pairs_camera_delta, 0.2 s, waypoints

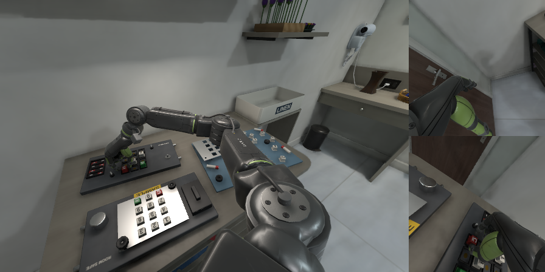R -314 119 580, 0 82 57, -93 21 -31, 11, tips 15 28 124, 15 65 126, 7 44 70, -10 40 62, -22 40 56. L -555 339 -50, 0 82 58, 81 33 -48, 96, tips 15 12 123, 21 -106 124, 4 -106 125, -13 -107 122, -28 -104 102. Base. Head -54 35. Camera 475, 0 -82 -58

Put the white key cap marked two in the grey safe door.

R: position x=+1 y=-12 z=-8 rotation rx=+0.0 ry=+0.5 rz=+0.2 grip=+1 thumb thumb_x=+0 thumb_y=+0 thumb_z=+0 index index_x=-1 index_y=+0 index_z=+0 middle middle_x=+0 middle_y=+0 middle_z=+2 ring ring_x=+0 ring_y=+0 ring_z=+2 little little_x=+0 little_y=+0 little_z=+2 | L: position x=+0 y=+0 z=+0 rotation rx=+0.0 ry=+0.0 rz=+0.1 | base forward=+0 left=+0 turn_left=+0.0
